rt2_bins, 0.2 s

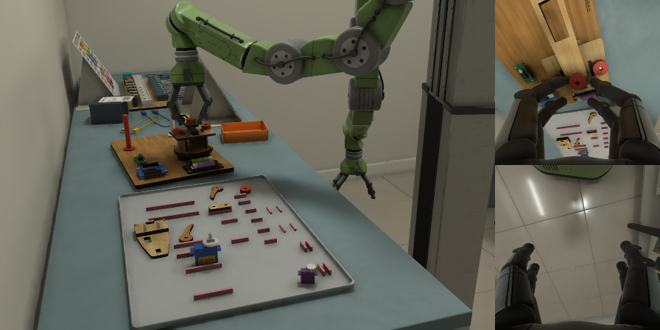R 70 -459 520, 0 0 -100, 99 13 0, 126, tips 18 -74 147, 18 74 147, -18 74 147, -18 -74 147. L 566 -8 949, -1 10 -99, -99 -11 0, 34, tips 18 26 147, 18 -25 146, -18 -25 146, -18 25 147. Base. Camera 313 1284 1314, 8 -93 -36, -100 -7 -3

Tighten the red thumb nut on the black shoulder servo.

0 128 128 128 128 128 128 0 128 128 128 128 128 128 128 128 128 128 128 128 127 128 127 128 129 143 185 128 128 128 128 128 128 128 128 128 128 128 128 128 128 128
